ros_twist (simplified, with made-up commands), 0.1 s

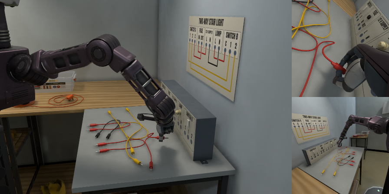R 314 -572 845, 0 0 -100, 90 43 0, 1, tips 14 28 89, 16 47 91, 6 37 53, -8 34 48, -18 35 43. Base. Camera -410 -1004 1309, 78 54 -32, 57 -82 0

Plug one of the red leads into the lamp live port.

twist: {linear: {x: 0.160, y: 0.136, z: -0.030}, angular: {x: -0.01, y: 0.01, z: 0.73}}
gripper: {position: 0.000}
thumb: {thumb_x: 0.000, thumb_y: 0.000, thumb_z: 0.000}
index: {index_x: 0.000, index_y: 0.000, index_z: 0.000}
middle: {middle_x: 0.000, middle_y: 0.000, middle_z: 0.000}
ring: {ring_x: 0.000, ring_y: 0.000, ring_z: 0.000}
little: {little_x: 0.000, little_y: 0.000, little_z: 0.000}
cmd_vel: {linear: {x: 0.000, y: 0.000}, angular: {z: 0.00}}
